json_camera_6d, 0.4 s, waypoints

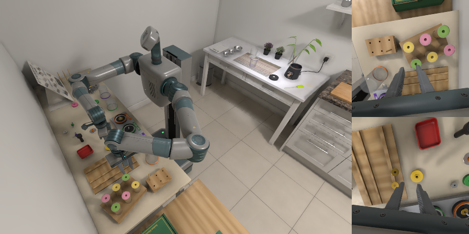R -427 159 1168, -1 68 73, -34 -69 64, 37. L -249 267 939, -1 68 74, -78 46 -43, 35. Base. Camera 1048, 0 -69 -72
{"right": {"position": [-0.427, 0.159, 1.168], "rotation": [-0.942, 0.242, -0.233, -0.335, -0.691, 0.641], "gripper": 0.037}, "left": {"position": [-0.249, 0.267, 0.939], "rotation": [0.628, 0.576, -0.524, -0.778, 0.458, -0.430], "gripper": 0.035}, "base": [0.000, 0.000, 0.000]}

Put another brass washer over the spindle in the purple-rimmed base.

{"right": {"position": [-0.382, 0.204, 1.150], "rotation": [-0.919, 0.283, -0.276, -0.395, -0.669, 0.629], "gripper": 0.037}, "left": {"position": [-0.209, 0.358, 0.862], "rotation": [0.629, 0.567, -0.532, -0.777, 0.454, -0.435], "gripper": 0.035}, "base": [0.000, 0.000, 0.000]}
